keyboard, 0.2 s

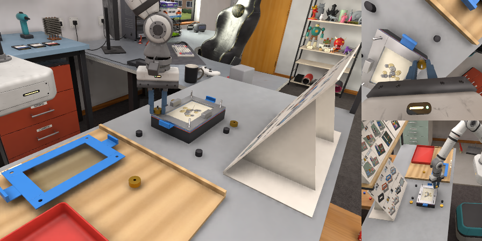R -49 311 641, 0 100 0, -100 0 -4, 22. Base. Camera 369, 3 47 88, 100 -6 0

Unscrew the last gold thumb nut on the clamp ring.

> q25 x9
